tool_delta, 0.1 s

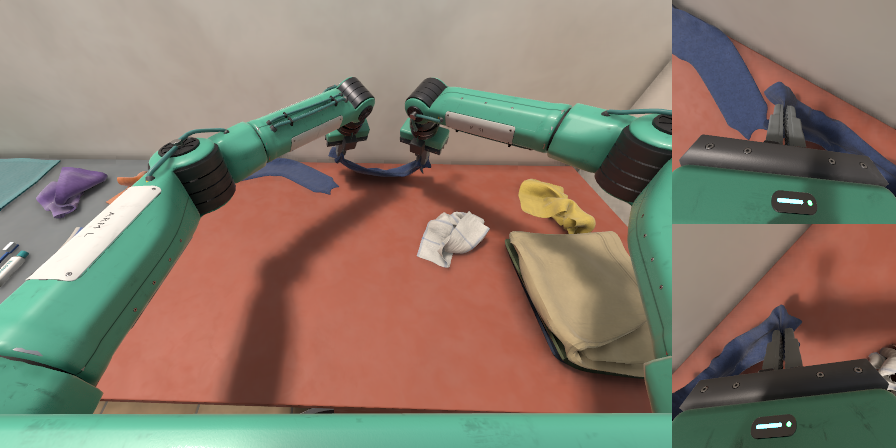R 245 451 651, 24 92 31, 81 -1 -59, 4. L 14 451 688, -12 90 42, 96 0 29, 4. Base. Head 0 48. Camera 1371, 0 75 66, 100 0 0

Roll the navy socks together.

R484470488501501499501 L516463502500500500502 B500500500 E500500
